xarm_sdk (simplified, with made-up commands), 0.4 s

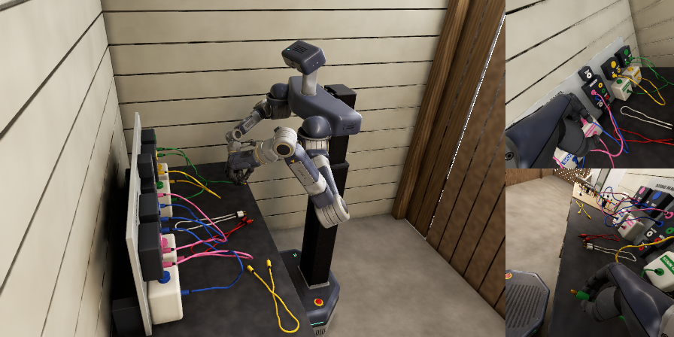R 293 -149 44, -14 12 -98, 41 91 5, 8, tips 15 34 124, 24 58 126, 6 56 125, -10 40 59, -21 39 54. L 406 341 387, 12 -25 -96, -88 43 -22, 12, tips 15 -28 124, 16 -66 125, 6 -44 75, -10 -40 66, -21 -39 59. Base. Camera 620 1329 1014, -22 -83 -51, -97 25 2
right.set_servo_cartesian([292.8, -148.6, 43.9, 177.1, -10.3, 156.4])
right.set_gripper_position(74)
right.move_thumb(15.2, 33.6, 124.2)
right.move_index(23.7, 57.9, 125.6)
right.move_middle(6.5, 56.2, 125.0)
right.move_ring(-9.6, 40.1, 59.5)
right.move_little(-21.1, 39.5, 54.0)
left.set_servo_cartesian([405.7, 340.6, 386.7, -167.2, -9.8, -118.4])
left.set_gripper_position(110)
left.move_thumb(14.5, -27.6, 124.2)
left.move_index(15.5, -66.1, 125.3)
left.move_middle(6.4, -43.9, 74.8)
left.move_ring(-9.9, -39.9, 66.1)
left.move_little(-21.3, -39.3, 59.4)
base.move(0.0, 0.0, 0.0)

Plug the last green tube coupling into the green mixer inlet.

right.set_servo_cartesian([292.2, -148.2, 102.9, 177.2, -10.4, 156.4])
right.set_gripper_position(0)
right.move_thumb(16.2, 48.6, 119.2)
right.move_index(22.5, 49.0, 122.4)
right.move_middle(5.7, 49.3, 121.8)
right.move_ring(-10.1, 41.5, 56.7)
right.move_little(-21.2, 40.7, 51.6)
left.set_servo_cartesian([405.8, 340.9, 386.5, -167.3, -9.8, -118.4])
left.set_gripper_position(109)
left.move_thumb(14.7, -28.0, 124.2)
left.move_index(15.4, -66.1, 125.3)
left.move_middle(6.3, -43.9, 74.7)
left.move_ring(-10.0, -39.9, 65.5)
left.move_little(-20.7, -39.3, 58.6)
base.move(0.2, 0.1, 0.0)
